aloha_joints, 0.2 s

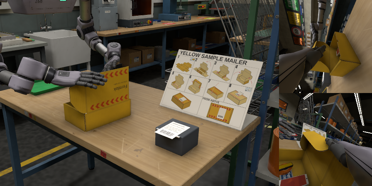R joints -7 11 97 -109 59 124, 423 -90 960, 12 50 -86, 67 60 44, 29, tips 55 104 74, 31 145 94, 5 153 102, -20 145 98, -44 122 85. L joints -38 19 110 -85 32 43, 315 182 928, 72 -6 -69, -21 93 -30, 30, tips 55 -104 75, 30 -143 97, 5 -154 102, -20 -145 97, -44 -122 86. Torso joints 567. Base. Camera 1326 -710 1342, -65 68 -33, 72 70 0
[-0.666, 0.328, 1.912, -1.479, 0.560, 0.753, 0.31, 0.055, -0.104, 0.075, 0.030, -0.143, 0.097, 0.005, -0.154, 0.102, -0.020, -0.145, 0.097, -0.044, -0.122, 0.086, -0.118, 0.200, 1.699, -1.895, 1.025, 2.160, 0.31, 0.055, 0.104, 0.074, 0.031, 0.145, 0.094, 0.005, 0.153, 0.102, -0.020, 0.145, 0.098, -0.044, 0.122, 0.085, 0.567, 0.000, 0.000, 0.000]

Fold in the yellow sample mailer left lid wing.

[-0.678, 0.469, 1.983, -1.464, 0.583, 1.060, 0.30, 0.055, -0.104, 0.075, 0.031, -0.144, 0.096, 0.005, -0.154, 0.102, -0.020, -0.145, 0.097, -0.044, -0.122, 0.085, -0.119, 0.194, 1.690, -1.928, 1.032, 2.166, 0.28, 0.052, 0.105, 0.075, 0.029, 0.141, 0.099, 0.005, 0.153, 0.102, -0.020, 0.145, 0.098, -0.044, 0.121, 0.086, 0.566, 0.000, 0.000, 0.000]
